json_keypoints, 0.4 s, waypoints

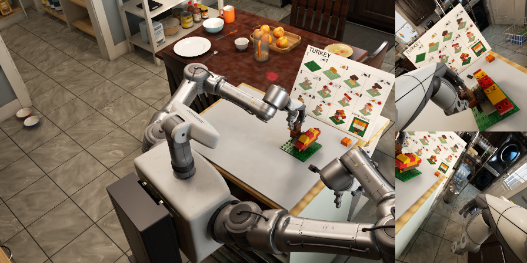R 503 -260 156, 0 0 -100, 100 0 0, 74, tips 11 6 134, 25 96 135, 7 96 135, -11 43 71. L 675 128 125, 0 -1 -100, -100 -8 0, 26, tips 15 -28 134, 26 -70 135, 7 -71 135, -11 -47 60. Base. Camera -313 -732 1291, 38 64 -67, 80 -59 -11
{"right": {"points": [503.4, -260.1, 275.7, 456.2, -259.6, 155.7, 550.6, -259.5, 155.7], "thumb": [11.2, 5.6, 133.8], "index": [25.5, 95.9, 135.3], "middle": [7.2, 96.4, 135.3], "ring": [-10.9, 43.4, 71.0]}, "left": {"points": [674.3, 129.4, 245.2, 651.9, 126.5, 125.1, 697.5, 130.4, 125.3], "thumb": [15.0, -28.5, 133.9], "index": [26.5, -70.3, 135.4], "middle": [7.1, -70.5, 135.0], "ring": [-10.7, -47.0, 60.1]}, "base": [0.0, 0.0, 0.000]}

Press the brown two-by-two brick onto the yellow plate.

{"right": {"points": [503.4, -260.7, 275.5, 456.1, -260.4, 155.4, 551.0, -260.1, 155.5], "thumb": [11.5, 5.2, 133.8], "index": [25.9, 95.7, 135.3], "middle": [7.2, 95.7, 135.3], "ring": [-10.9, 43.7, 70.8]}, "left": {"points": [674.7, 128.5, 243.4, 659.3, 127.1, 123.3, 690.5, 129.3, 123.4], "thumb": [17.0, -55.5, 125.9], "index": [24.1, -56.7, 130.5], "middle": [6.1, -57.1, 129.6], "ring": [-10.7, -47.1, 60.1]}, "base": [0.2, -1.0, 0.000]}
